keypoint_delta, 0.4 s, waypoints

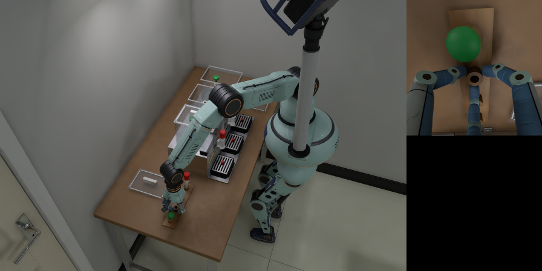R -144 1333 844, 0 100 0, -60 0 80, 29, tips 0 -22 146, 20 11 146, -19 11 146. Base. Camera 2078, -1 72 69, 100 2 0

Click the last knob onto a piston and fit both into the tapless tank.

R500489500503500496497500504t500497501i502501501m497501501 B500500500
